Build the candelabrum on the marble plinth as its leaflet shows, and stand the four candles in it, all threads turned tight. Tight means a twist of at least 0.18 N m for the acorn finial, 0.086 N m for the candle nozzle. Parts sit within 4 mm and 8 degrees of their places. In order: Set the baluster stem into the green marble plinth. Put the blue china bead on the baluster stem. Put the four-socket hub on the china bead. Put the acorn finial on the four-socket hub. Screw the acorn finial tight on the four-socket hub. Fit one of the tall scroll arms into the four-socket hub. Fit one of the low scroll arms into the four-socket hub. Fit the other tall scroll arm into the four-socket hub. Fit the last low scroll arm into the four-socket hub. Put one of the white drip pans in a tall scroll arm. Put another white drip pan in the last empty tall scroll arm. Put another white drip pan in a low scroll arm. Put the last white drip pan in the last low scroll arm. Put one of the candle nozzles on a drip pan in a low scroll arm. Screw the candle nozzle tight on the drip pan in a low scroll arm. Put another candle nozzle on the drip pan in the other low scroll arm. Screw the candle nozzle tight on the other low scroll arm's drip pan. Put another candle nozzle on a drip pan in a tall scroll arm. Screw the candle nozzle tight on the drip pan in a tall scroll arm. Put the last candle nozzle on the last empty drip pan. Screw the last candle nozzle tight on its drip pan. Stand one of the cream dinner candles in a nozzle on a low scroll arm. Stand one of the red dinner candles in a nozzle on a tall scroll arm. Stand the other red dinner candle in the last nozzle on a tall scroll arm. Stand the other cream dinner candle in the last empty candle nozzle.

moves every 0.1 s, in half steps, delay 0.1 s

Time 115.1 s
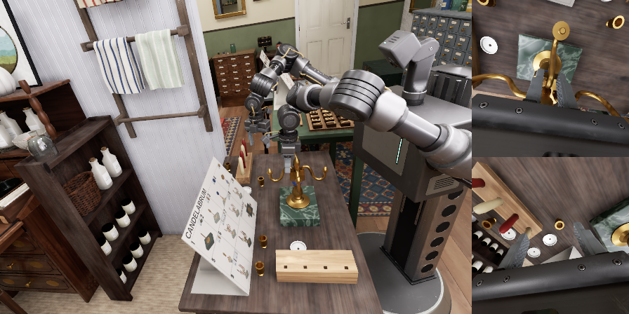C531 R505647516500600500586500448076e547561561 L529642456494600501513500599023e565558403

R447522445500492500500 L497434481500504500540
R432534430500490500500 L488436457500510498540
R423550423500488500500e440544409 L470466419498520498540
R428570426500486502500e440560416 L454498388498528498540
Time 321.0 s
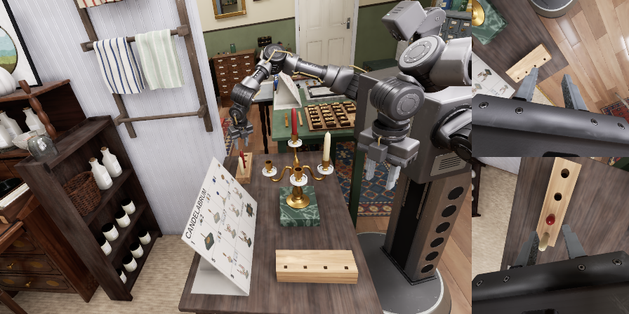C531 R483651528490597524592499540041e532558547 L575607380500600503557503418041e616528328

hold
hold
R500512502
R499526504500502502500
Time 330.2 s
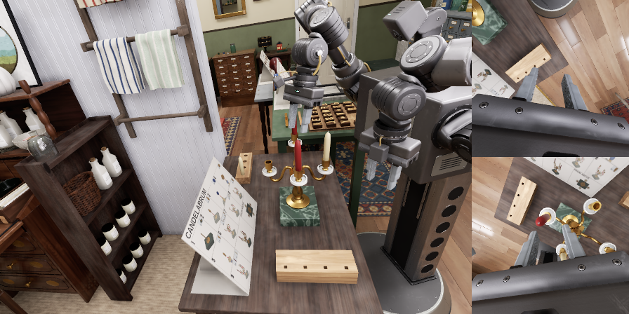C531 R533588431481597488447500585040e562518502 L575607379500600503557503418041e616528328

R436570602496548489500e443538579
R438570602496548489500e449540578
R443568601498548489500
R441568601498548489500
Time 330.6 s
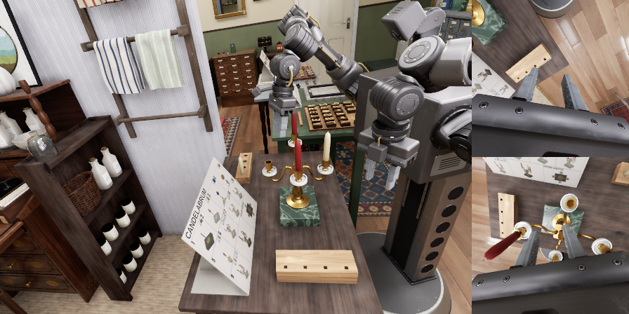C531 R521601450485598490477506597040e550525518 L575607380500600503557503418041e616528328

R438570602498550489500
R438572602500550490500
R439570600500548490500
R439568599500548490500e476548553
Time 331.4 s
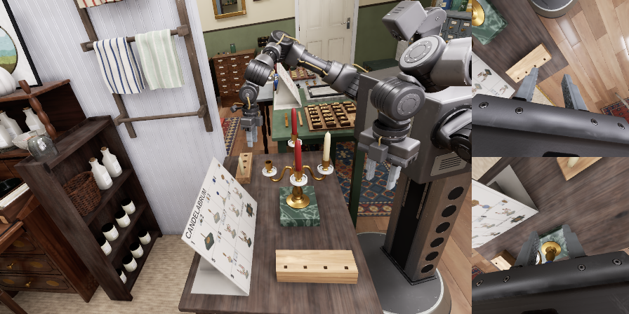C531 R497629491494600496544506589040e537546542 L575607380500600503557503418041e616528328

R439568599503548494500
R445564589503544494500
R456560575503536496500
R470556551502526498500e487534504
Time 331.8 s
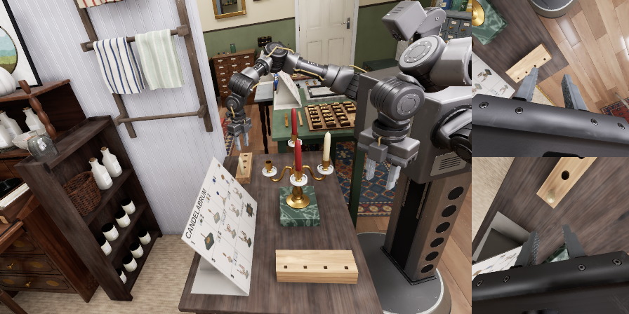C531 R486641508499600499568502573040e533557547 L575607380500600503557503418041e616528328

R483550525e490526500
R495534505
hold
hold
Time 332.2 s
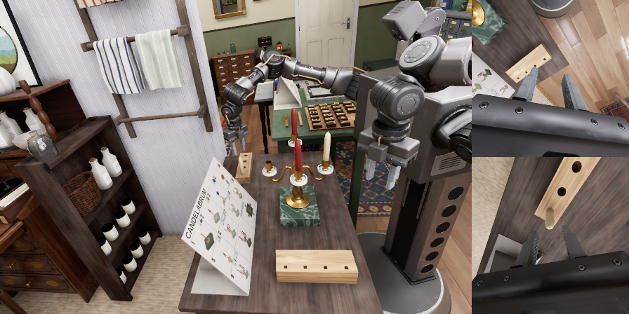C531 R480653517500600500579500562040e530563548 L575607380500600503557503418041e616528328

R500498500500500500500
hold
hold
R500512498
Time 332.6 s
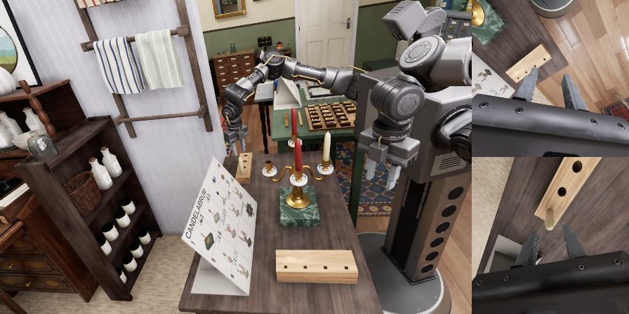C531 R480653517500600500579500562040e530563548 L575607380500600503557503418041e616528328

R500526498
R500540498e491532502
R498544500e491540506
R498548500e491542506
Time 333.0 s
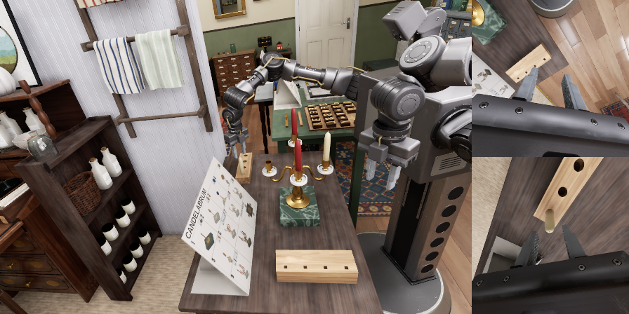C531 R480658517500600500578500562040e529567548 L575607380500600503557503418041e616528328

R500548502
R502546500
R500538500500500500469
R500522498
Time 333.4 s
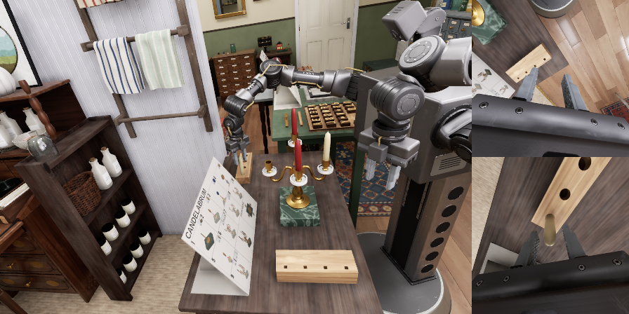C531 R480666517500600500579500562040e528574549 L575607380500600503557503418041e616528328

R500508500
hold
R500496500
R500480500
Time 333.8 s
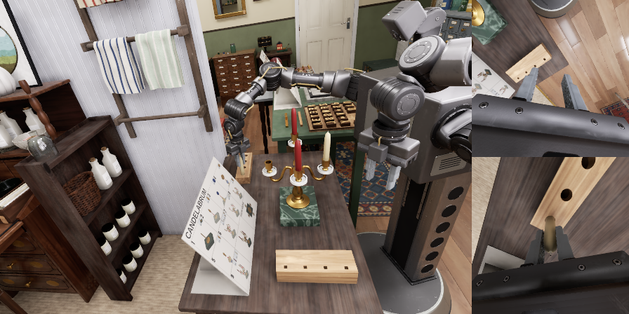C531 R480670517500600500578500562019e527576549 L575607380500600503557503418041e616528328

R500462500
R500444500
R502438498
R503436496
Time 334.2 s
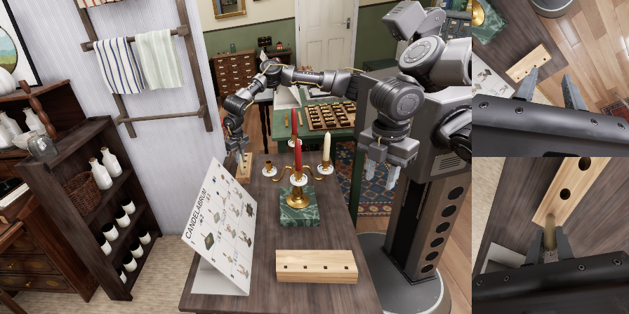C531 R480664517500600500579500562019e528572549 L575607380500600503557503418041e616528328

R503436492500498500500
R510436479500492500500
R519434463500486500500e510450479
R532430439500476498500
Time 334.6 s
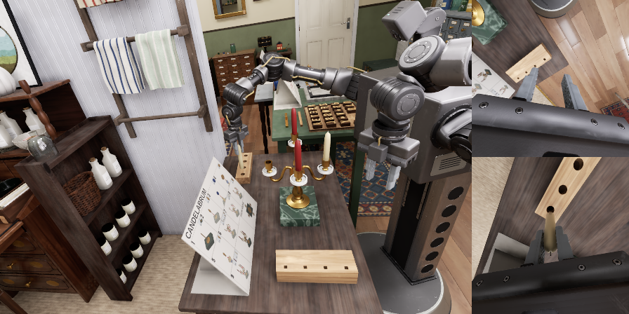C531 R481651515500600500577500563019e530565549 L575607380500600503557503418041e616528328

R541422420500468498500
R548416407500464498500e518428446
R550414404500464498500e523424439
R550414404498464498500e524430437
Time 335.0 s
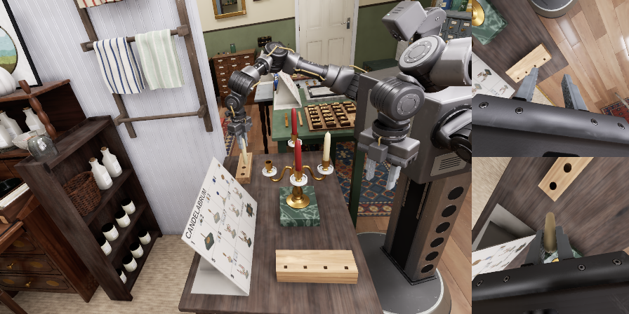C531 R488636500500600500563500578019e533553541 L575607380500600503557503418041e616528329

R550416406498464498500e526440438
R550414406498464498500e536430427
R550416406498462498500e543432423
R550416406498464498500
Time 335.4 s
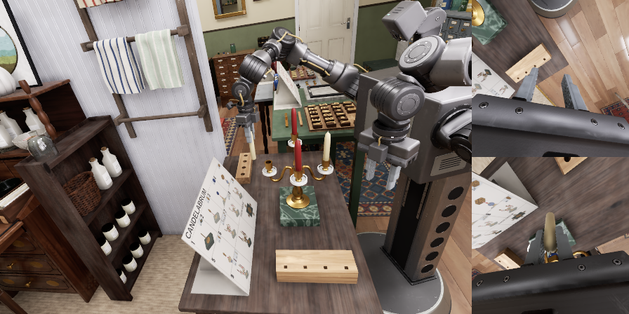C531 R497621484501600500545500589019e539539528 L575607380500600503557503418041e616528329

R547420409498466498500
R541434420498470498500
R532458435498474500500
R519492461500484500500
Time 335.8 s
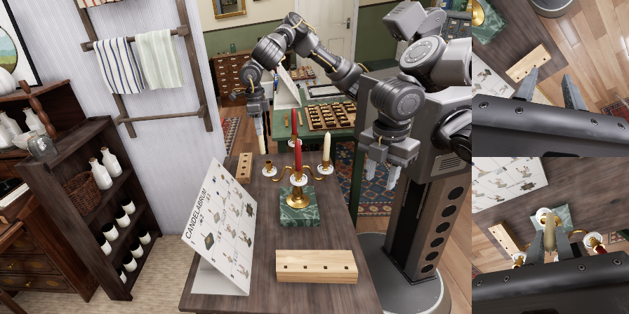C531 R508603463503600500519500598019e547528513 L575607380500600503557503418041e616528329

R507518483
R500524498
R500512502498500500500
hold
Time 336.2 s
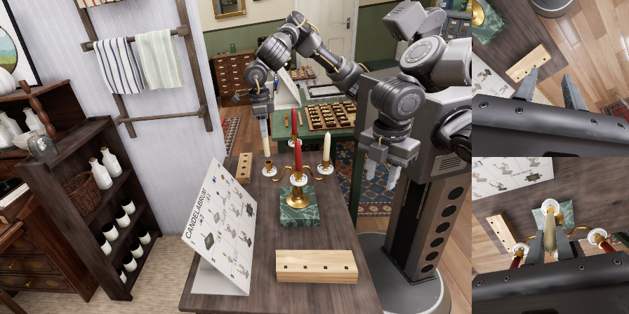C531 R511604458503600500512499599019e547529509 L575607380500600503557503418041e616528329

hold
hold
R500502502
R498508502
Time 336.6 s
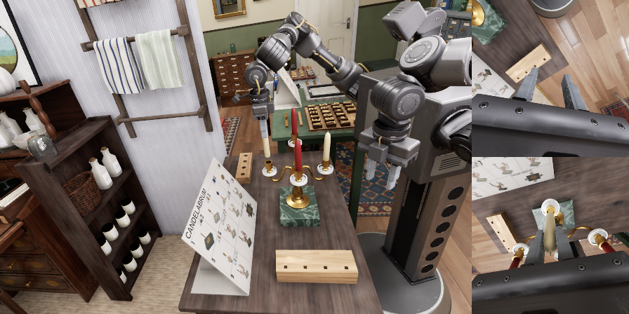C531 R511604458503600499512500599019e547529510 L575607380500600503557503418041e616528329

R498510502500500498500
R500510502
R502510500
R502512500
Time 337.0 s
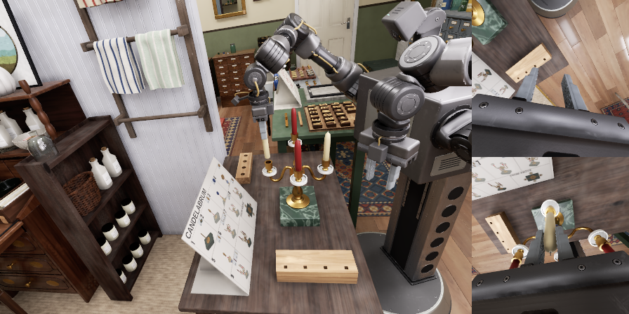C531 R510606458504600500512500599019e546530510 L575607380500600503557503418041e616528329

R500512500
R500510500
R500510500
R502510500
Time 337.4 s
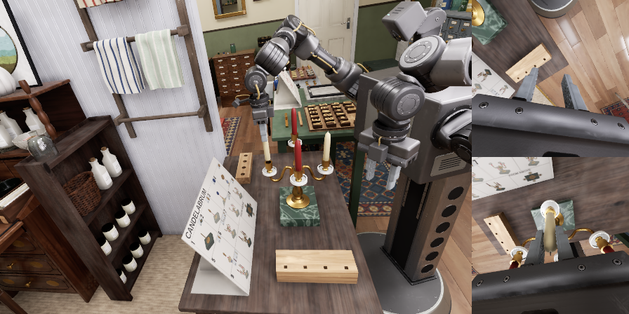C531 R510608459504600500512500599019e545531511 L575607380500600503557503418041e616528329

R502512500
R500512500
R500512500
R500510500
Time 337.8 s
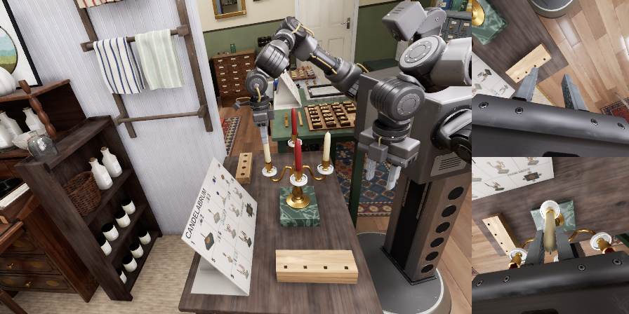C531 R511611459504600500512500599019e544532511 L575607380500600503557503418041e616528329

R502510500
R500510500
R500510500
R500512500
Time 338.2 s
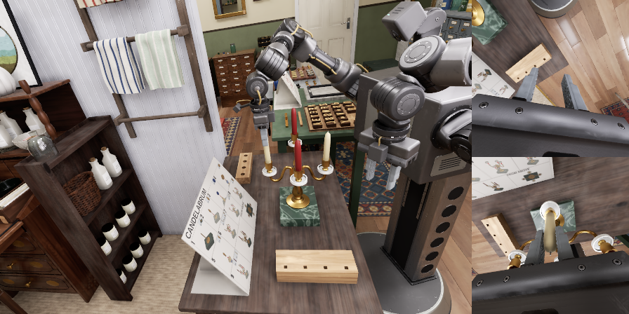C531 R511613458504600500512500599019e543533512 L575607380500600503557503418041e616528329

R502512500
R502512502
R500510502
R500510500
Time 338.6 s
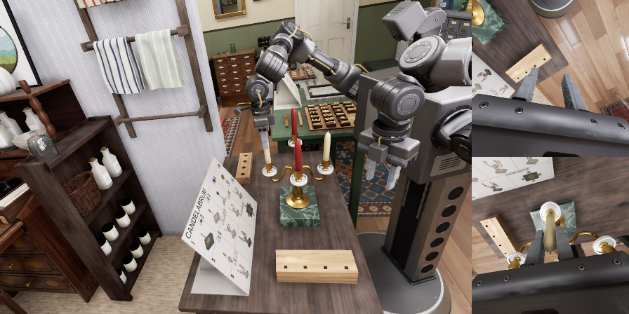C531 R511615458504600500512500599019e542535512 L575607380500600503557503418041e616528329

R500508500
hold
R500500500
hold
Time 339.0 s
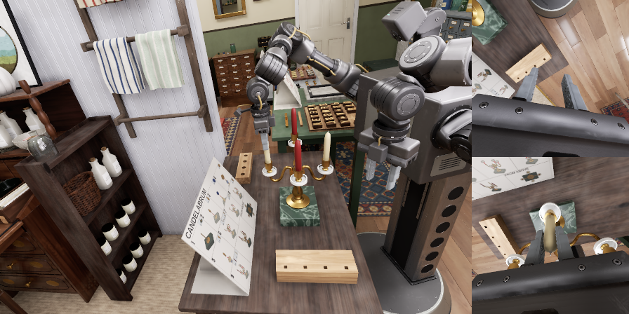C531 R511617459504600500512500599019e541536513 L575607380500600503557503418041e616528329

hold
R500500500500500500514
hold
hold
hold
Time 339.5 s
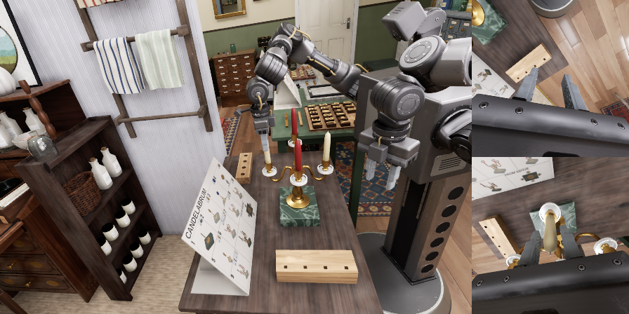C531 R511617458504600500512500599033e541536512 L575607380500600503557503418041e616528329

R500488500
R500470500
R498444500
R498422500
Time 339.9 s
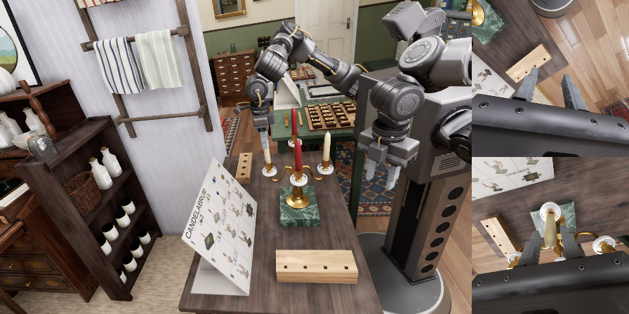C531 R511613458504600500512500599033e542534512 L575607380500600503557503418041e616528329

R502414513
R510422536e546448513
R515442570e550446550
R525466604e542458591
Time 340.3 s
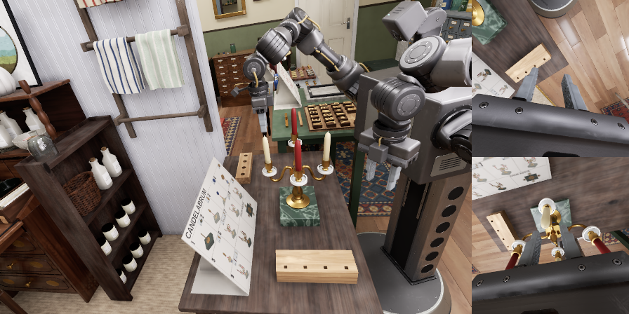C531 R511597463504600500512500599033e550526512 L575607379500600503557503418041e616528329

R530484622
R531492620
R523494596
R518494566
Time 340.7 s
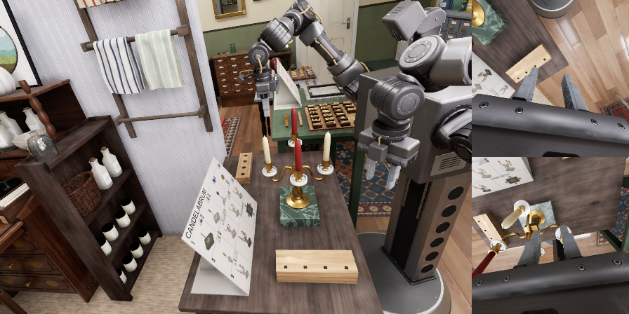C531 R517594486503600499512500599033e557520532 L575607380500600503557503418041e616528328

R511496537
R505498515
hold
hold
